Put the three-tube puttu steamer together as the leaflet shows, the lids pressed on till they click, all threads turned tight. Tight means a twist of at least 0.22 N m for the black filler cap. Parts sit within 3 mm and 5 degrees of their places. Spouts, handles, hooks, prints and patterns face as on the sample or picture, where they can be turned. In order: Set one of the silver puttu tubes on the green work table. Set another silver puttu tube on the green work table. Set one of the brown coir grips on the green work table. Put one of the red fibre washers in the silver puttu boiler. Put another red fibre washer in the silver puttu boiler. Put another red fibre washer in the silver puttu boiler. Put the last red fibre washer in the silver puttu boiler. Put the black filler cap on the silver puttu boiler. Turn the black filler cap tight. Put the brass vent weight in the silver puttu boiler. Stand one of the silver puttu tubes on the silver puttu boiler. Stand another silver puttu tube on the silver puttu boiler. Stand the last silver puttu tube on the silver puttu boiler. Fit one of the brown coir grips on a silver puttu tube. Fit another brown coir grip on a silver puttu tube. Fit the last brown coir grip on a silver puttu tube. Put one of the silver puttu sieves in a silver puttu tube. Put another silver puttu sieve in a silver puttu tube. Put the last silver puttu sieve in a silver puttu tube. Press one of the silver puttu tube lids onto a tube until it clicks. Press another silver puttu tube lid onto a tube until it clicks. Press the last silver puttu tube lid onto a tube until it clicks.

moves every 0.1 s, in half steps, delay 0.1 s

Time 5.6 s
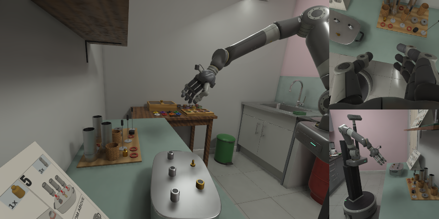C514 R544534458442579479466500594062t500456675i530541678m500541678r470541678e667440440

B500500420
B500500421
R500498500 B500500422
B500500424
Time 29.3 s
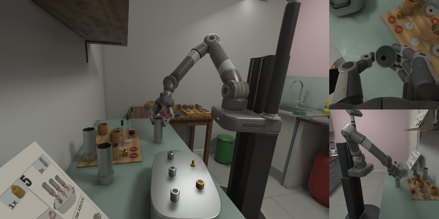C514 R499574467477581446408498538046t500467676i530527677m500536679r470527677e583451532

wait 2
Rt500505499i500499500m500493499r500499500
Rt500499500i500499500m500499500r500499500
Rt500498500i500502500m500501500r500502500
Rt500497500i500503500m500503500r500503500
Rt500497500i500505500m500504500r500505500
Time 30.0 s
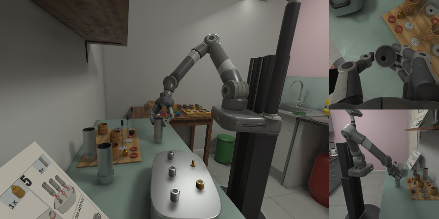C514 R499574467476581447408498538049t500465676i530528677m500537679r470528677e583451532

Rt500492500i500511500m500508500r500511500
Ri500511500m500505499r500511500
Rt500494500m500501499r500509500
hold
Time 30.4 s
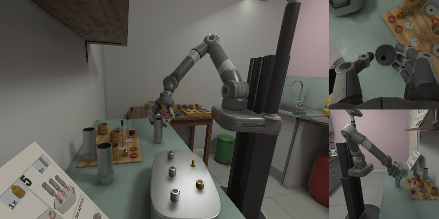C514 R499574467477581447408498538062t500458676i530539678m500543678r470538678e582451532

hold
R498496500
R494492503
R494482503
R498470500
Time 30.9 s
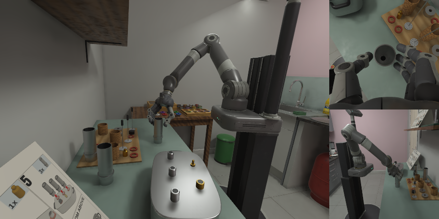C514 R498574468476581447408498538062t500457676i530541677m500542678r470541677e583451531

R498458498
R492450497
R477448490502502500500
R458450480506506497500
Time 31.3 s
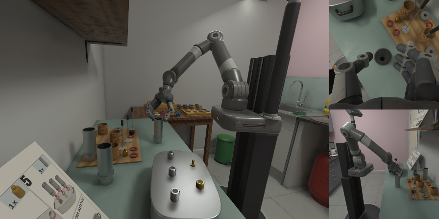C514 R497565467476581447408498538062t500457676i530541677m500542678r470541677e587446527

R443452470510508495500
R430452461513512493500e459472428
R425454455515516490500e449482435
R425462449517516490500e443496449
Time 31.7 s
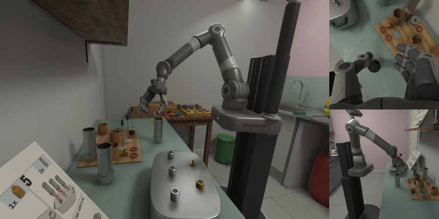C514 R485554462476586454410499544062t500457676i530541677m500542678r470541677e581440514

R426472445517516492500e436508460
R428484445515516492500e430516465
R430492445515516490500e422526468
R432504441517518488500e411540471
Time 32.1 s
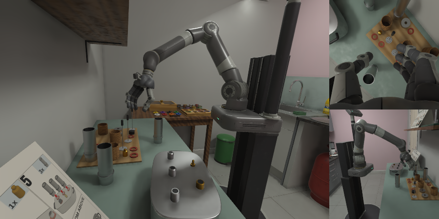C514 R469547450479592468416500555062t500457676i530541677m500542678r470541677e567441504

R432514439517518488500e402552468
R434526440517518488500e405556453
R438536442515518488500e411556435
R444546443515516488500e418558426
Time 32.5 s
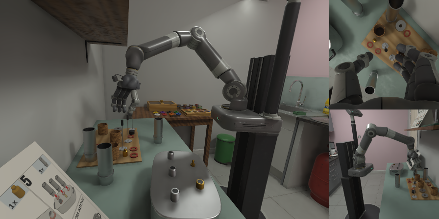C514 R454550437485597482425500566062t500457676i530541677m500542678r470541677e545452496

R454556444515516488500
R469564447513514489500
R485566449511512491500
R499560454509512491500
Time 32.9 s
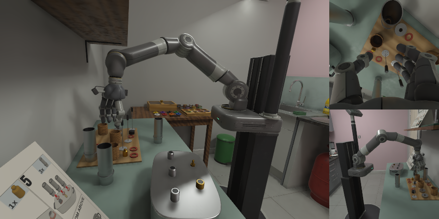C514 R444562425494600494433500575062t500457676i530541677m500542678r470541677e529466479

R510552463505510493500
R514538475504506496500
R507516489
hold
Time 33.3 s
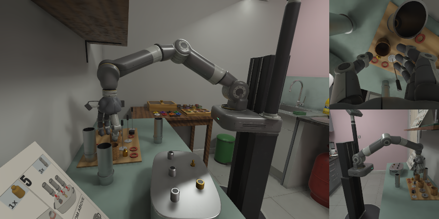C514 R445573416500600500439500579062t500457676i530541677m500542678r470541677e523474469

R500500500500500500500
hold
hold
R502520502t500495500i500506500m500504500r500506500
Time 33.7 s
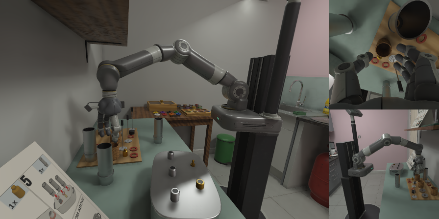C514 R445574416500600500439500579062t500457676i530541677m500542678r470541677e523474468

R502540502
R502548500m500504500e487524507
R500542498
R500536500
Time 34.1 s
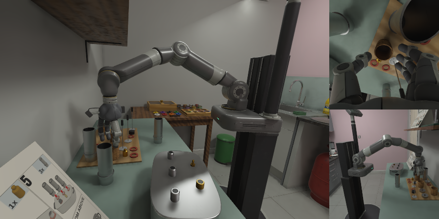C514 R445581416500600500439500579069t500453676i530546677m500545678r470546677e521477469

R500530500
R502526500
R500520502
R500510500
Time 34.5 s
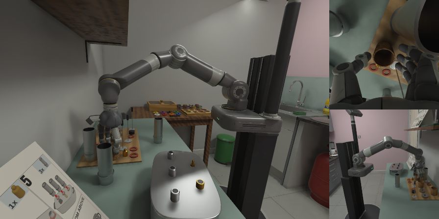C514 R445588416500600500439500579071t500452676i530546677m500546678r470547677e519481469

hold
hold
hold
Rt500504500i500496500m500496500r500496500
Rt500505500i500495500m500495500r500495500
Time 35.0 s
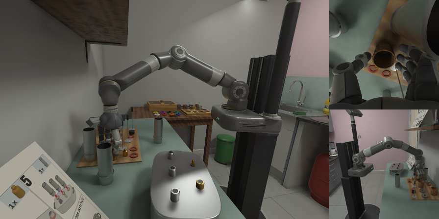C514 R445590416500600500439500579071t500452676i530546677m500546678r470547677e519482469

Rt500505500
Rt500505500i500496500m500495500r500495500
Rt500504500i500496500m500496500r500496500
Ri500499500m500499500r500499500
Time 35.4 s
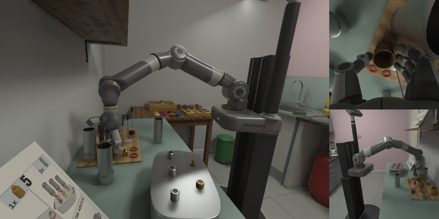C514 R445590416500600500439500579060t500457676i530541678m500541678r470541678e519482469

Rt500517496i500492499m500492499r500493499
Rt500529492i500486498m500485498r500486498
R500498502t500529491i500486497m500483496r500486497
R500490502t500522494i500490498m500480496r500490498
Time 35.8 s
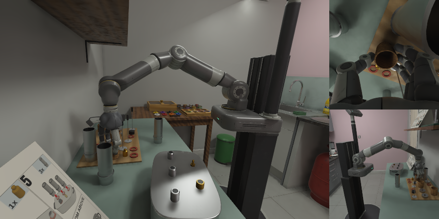C514 R445589416500600500439500579055t500466674i530532676m500544679r470532676e519481469

R500478500t500514497i500495500m500481497r500496500
R500460500t500508499i500498501m500484498r500500501
R500448500t500505499i500501500m500486498r500503501
R500446500t500503500i500502501m500488499r500504501
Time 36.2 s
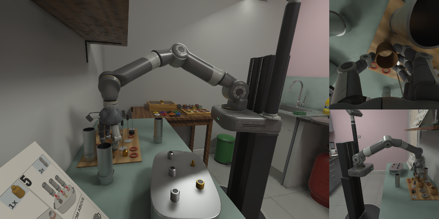C514 R445583416500600500439500579056t500465675i530531677m500544679r470530677e520479469

R500450500t500502500i500503501m500489499r500504501
R500470500t500501500i500504501m500490499
Rt500501500i500502500
Ri500502500m500492499r500501500
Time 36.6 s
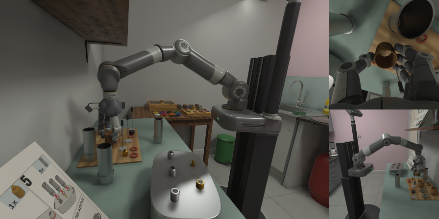C514 R445574416500600500439500579057t500462676i530534678m500542679r470534678e523474469

Rt500502500r500501500
R504496500
R515486492t500502499m500494499r500501500
R529476485i500501500
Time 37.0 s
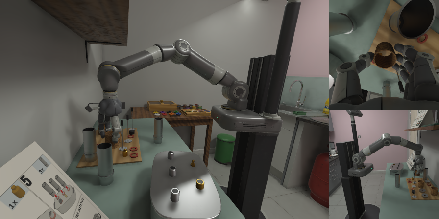C514 R446574416500600500439500579057t500461676i530535678m500541679r470535678e523474469

R544466481r500501500e523466510
R559464482
R571468491
R580474496
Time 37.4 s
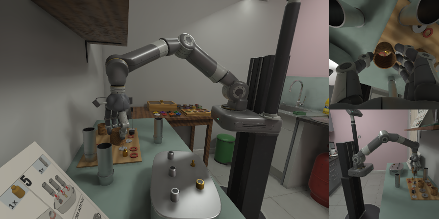C514 R457567412499600500439500579058t500460676i530536678m500541679r470536678e528466470

R587484507
R592492519e551448529
R591502529e552452533
R590512535e551456529
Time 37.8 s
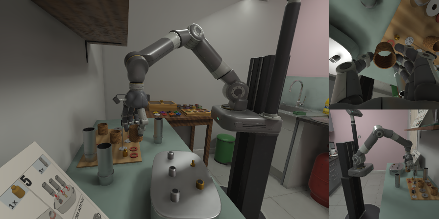C514 R477564414499600500439499579058t500460676i530536678m500541679r470536678e540453475

R587522542
R581528546
R575534551
R568538554
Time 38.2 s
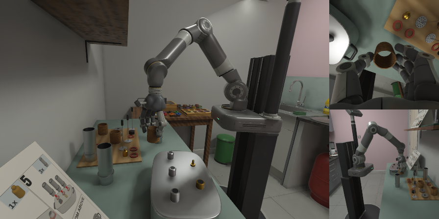C514 R496570424499600500439500579058t500460676i530536678m500541679r470536678e552444481

R558542553
R547542548e512496517
R534540539e501502514
R523538530e493506509
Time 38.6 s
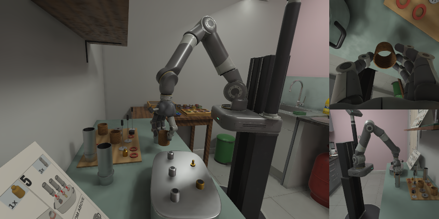C514 R508579435500600500439500579058t500460676i530536678m500541679r470536678e558441484

R514538515e482512502
R504536504502500500500e476516496
R500530500
R500526500
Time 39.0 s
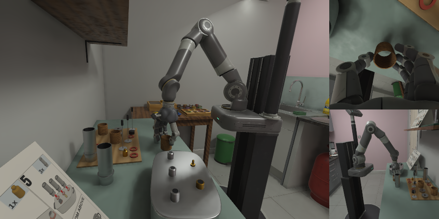C514 R510587438500600501439500579058t500460676i530536678m500541679r470536678e554443485

R500520500
R500514500
R500508500
hold
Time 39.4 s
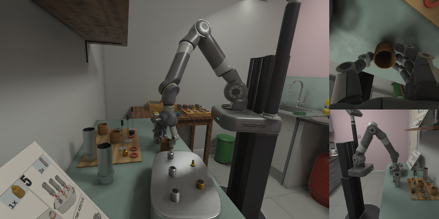C514 R510592438500600501439499579058t500460676i530536678m500541678r470536678e551445484

hold
Rt500502500m500496500
Rt500501500m500499500
Rt500499500i500501500m500501500r500501500
Rt500498500i500503500m500502500r500503500
Rt500496500i500504500m500503500r500504500
Rt500495500i500505500m500504500r500505500
Rt500493500i500508500m500506500r500508500
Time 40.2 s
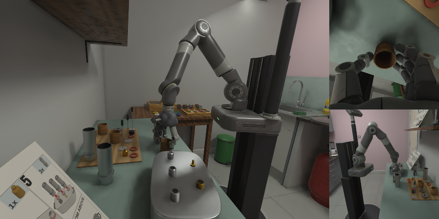C514 R510592438500600501439499579063t500458676i530539678m500543679r470539678e551445484

Rm500503500
Ri500505500r500505500
hold
hold
R498496502
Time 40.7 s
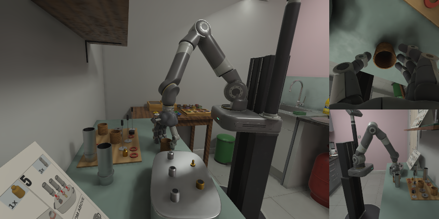C514 R510592438500600501439499579072t500452676i530546678m500547679r470546678e551445484

R496488504
R498478504
R500470502
R502458500
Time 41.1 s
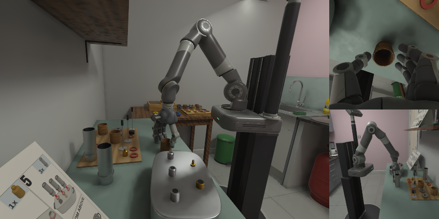C514 R510588439500600501439499579072t500452676i530546678m500547679r470546678e553444485

R500446498
R500434500
R500428500e553472505
R500430500e551476503
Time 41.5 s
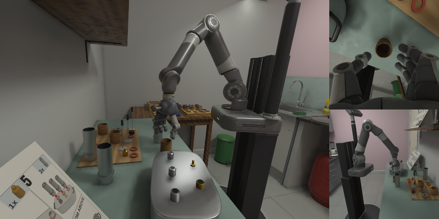C514 R510575438499600501439499579072t500452676i530546678m500547679r470546678e562438485

R500434502e548478497
R500442500
R500454500
R498476500
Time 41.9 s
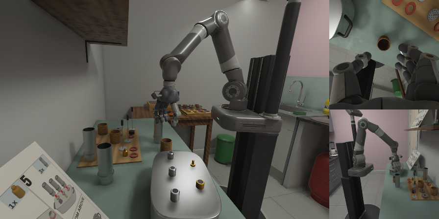C514 R510561438499600501439499579072t500452676i530546678m500547679r470546678e573433484

R498494500
hold
R500500500
Rt500499500i500501500r500501500
Rt500493502i500513502m500506501r500513502
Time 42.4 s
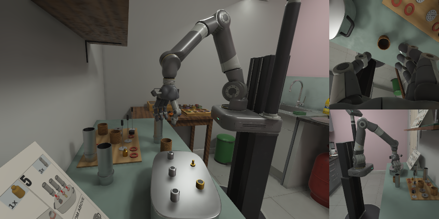C514 R510559438500600501439499579072t500452676i530546678m500547679r470546678e576432484

Rt500479504i500535501m500520503r500535501
Rt500465502i500557491m500534501r500557492
Rt500463498i500553486m500536498r500553486
Ri500539482r500539482
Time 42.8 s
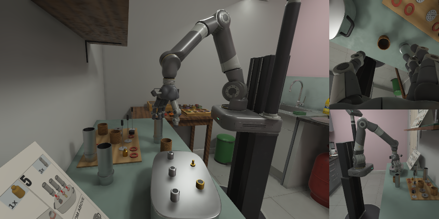C514 R510559438500600501439499579122t500427680i530590677m500573681r470591677e576432484

Ri500520488r500520487
Rt500494498i500513490m500504499r500514490
Ri500508494
Rt500503500i500506495m500496500r500505496
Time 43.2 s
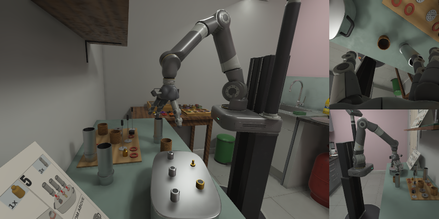C514 R510559438500600501439499579152t500409676i530620660m500590678r470622659e576432484

R494500497500502500500t500512500m500488500
R485500493500506500500t500512500
R479500490500510500500t500510499m500490499
R477500486500512500500t500507499m500490499
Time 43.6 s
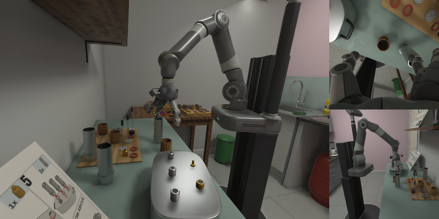C514 R507559437500600501442499581137t500419676i530625657m500579678r470623659e574433484

R475500486500514500500t500507500m500489500
R472500485500514502500t500506500m500488500
R472502485500514502500t500507500m500488500
R474502482500516500500t500507500m500488500
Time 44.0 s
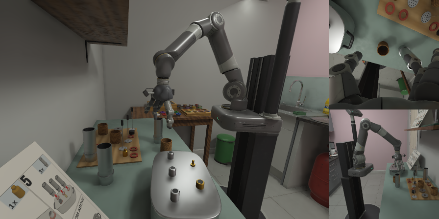C514 R502559434500600501451499587116t500427676i530625657m500565678r470623659e568435484

R472504483500516500500t500508499m500488500
R474506484502516502500t500508499m500488500
R476504484502516502500t500509500m500488497
R476504484500516502500t500509500m500488491
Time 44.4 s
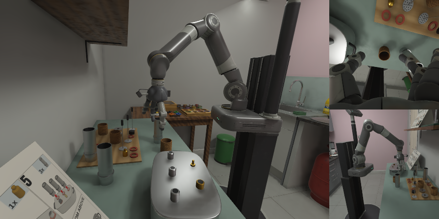C514 R496560430500600502462498593092t500435676i530625657m500551678r470623659e561438482

R475506486500516502500t500510500m500487485
R477508486500516500500t500510500m500494491
R479508486500516500500t500509500m500496493
R477510486500516502500t500511494m500498495
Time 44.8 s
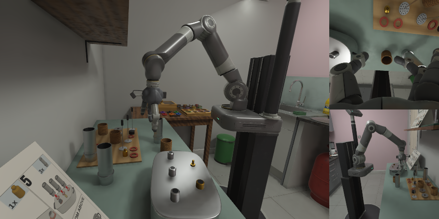C514 R490562427500600502475498597068t500446676i530625657m500537665r470623659e556441480

R477510486500516502500t500512489
R479510486500516500500t500512485e475518494
R479510486500516500500t500511490i500499501m500496498e475518494
R479512488502516502500t500513498i500495505m500484494r500499501e477516490
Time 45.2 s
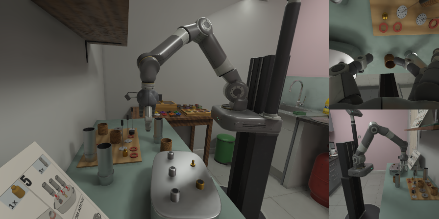C514 R485564424500600503487498599051t500461664i530625657m500535660r470623659e551445478

R480514486502516502500t500499500i500500501m500501500r500502498e479514488
R480516486500516500500t500499496m500503501e481514488
R483518490500516500500t500495496i500502498m500509503
R483520492500516502500r500503497
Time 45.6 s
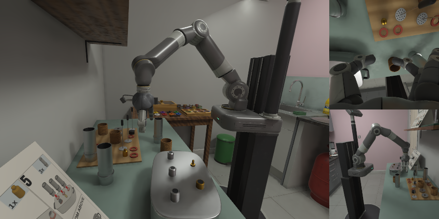C514 R481568421501600504500496600043t500465660i530623658m500532659r470622659e545448475

R485522491500516502500t500498499
R485524495500516500500i500503497
R488526497500516500500i500503497
R486526501500516500500
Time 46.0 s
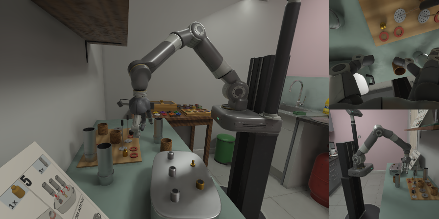C514 R478573420501600504513496599048t500463658i530622659m500534660r470622659e541452473

R486526501500516500500
R486528503502516502500
R486528503502514502500
R486528503500514500500
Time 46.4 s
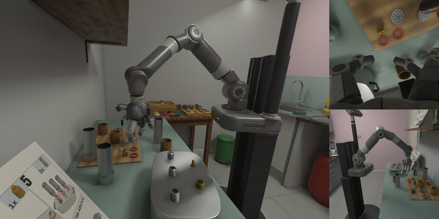C514 R474579420501600505525495597048t500463658i530622659m500534660r470622659e537455471

R484528506500514500500
R486526505500514500500e482518502
R488522505500512500500e486516503
R488518505500508502500e490514499
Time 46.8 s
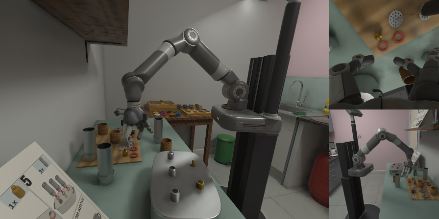C514 R471585421502600504535495593048t500463658i530622659m500534660r470622659e533460470

R494510503500504502500
R500502500500502500500
hold
hold
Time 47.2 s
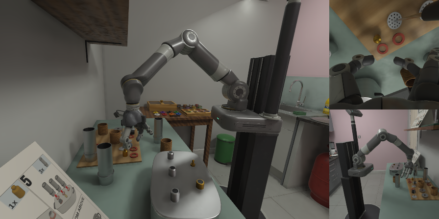C514 R470587422502600505538495592048t500463658i530622659m500534660r470622659e532462470

R500520500500502500500
R500540498500506500500
R498548498500506500500
R498544500500506500500
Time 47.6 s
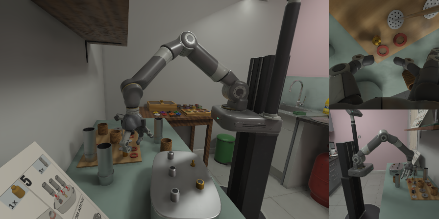C514 R470593421503600505541495591048t500463658i530622659m500534660r470622659e530464469

R502538500
R500532500
R500526500
R500520500
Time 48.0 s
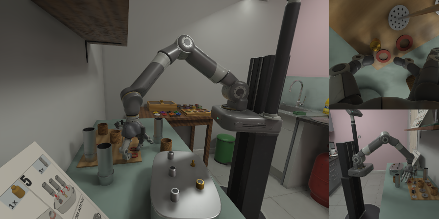C514 R470601422503600505543495590048t500463658i530622659m500534660r470622659e527469467

R500510500
hold
hold
Rt500508501i500503497m500492500r500503497
Rt500511501m500488500
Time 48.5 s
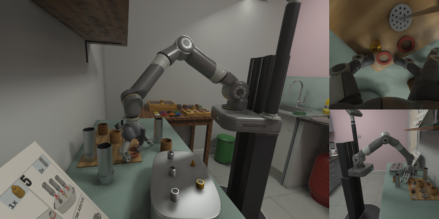C514 R470603421502600504542495590047t500464657i530622659m500534660r470622659e526470467

Rm500488500
Rt500501500i500503497m500499499r500503497
Rt500502499i500501499m500497498r500501499
Ri500498501m500496497r500498501
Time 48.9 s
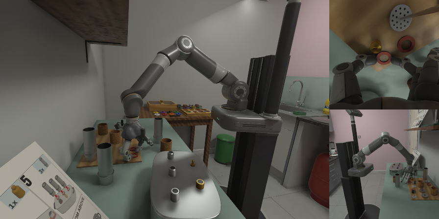C514 R470603421502600504542495590034t500470658i530621660m500527660r470621660e526470467

R502504502t500503499i500497502r500497502
Rt500504499i500497502m500495498r500497502
Ri500498501m500494498r500498501
Rt500505499i500499501m500493498r500499501
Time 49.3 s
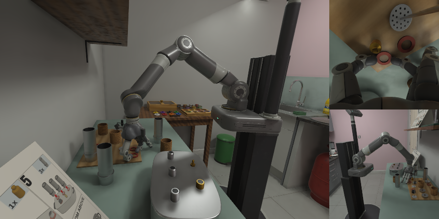C514 R470603421502600504542495590033t500470657i530612667m500527660r470612667e526470467

R502500502i500499500r500499501
R502494502i500499500m500492497
R502486502t500505498r500499501
R500478500i500493504r500498501e507490507
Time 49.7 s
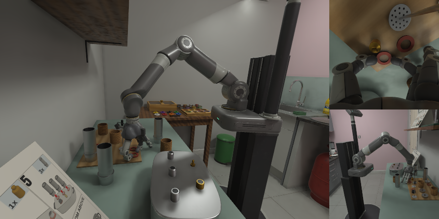C514 R470602422502600504543495590033t500471658i530609669m500527660r470610669e526469467

R500470500i500492505e509486509
R500460500i500492505r500499501e515478507
R500454500i500494503r500496502e517476504
R500452500e519476504
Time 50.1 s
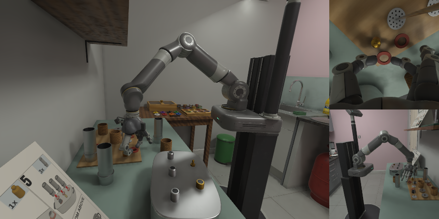C514 R470594421502600504543495590033t500471658i530601674m500527660r470608670e529466468

R500464500e515482505
R500484500t500506498i500498501r500496502e506492501
Ri500497501r500495502
hold
